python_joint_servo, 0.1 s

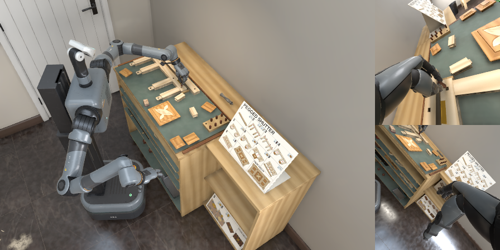R joints -21 56 46 125 97 -94 -34, 373 -450 1005, 1 -1 -100, 70 72 0, 96, tips 17 -13 122, 29 106 123, 6 107 125, -18 107 121. L joints 11 78 -11 108 89 -57 -19, 550 369 916, 1 1 -100, -77 64 0, 0, tips 16 -37 123, 24 -57 124, 6 -45 63, -14 -43 56. Torso joints 627. Base. Camera 534 -1190 2294, 2 65 -76, 100 -4 0
right.servo_j([-0.367, 0.972, 0.809, 2.178, 1.691, -1.647, -0.590])
right.gripper.move(0.096)
right.move_thumb(0.017, -0.013, 0.122)
right.move_index(0.029, 0.106, 0.123)
right.move_middle(0.006, 0.107, 0.125)
right.move_ring(-0.018, 0.107, 0.121)
left.servo_j([0.190, 1.353, -0.198, 1.889, 1.562, -1.003, -0.340])
left.gripper.move(0.000)
left.move_thumb(0.016, -0.037, 0.123)
left.move_index(0.024, -0.057, 0.124)
left.move_middle(0.006, -0.045, 0.063)
left.move_ring(-0.014, -0.043, 0.056)
torso.move(0.627)
base.move(0.000, 0.000, 0.000)

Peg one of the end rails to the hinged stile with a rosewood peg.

right.servo_j([-0.368, 0.971, 0.811, 2.179, 1.692, -1.648, -0.590])
right.move_index(0.029, 0.106, 0.124)
left.servo_j([0.108, 1.365, -0.157, 1.924, 1.523, -0.920, -0.249])
left.move_thumb(0.019, -0.049, 0.120)
left.move_index(0.023, -0.046, 0.120)
left.move_ring(-0.013, -0.043, 0.056)
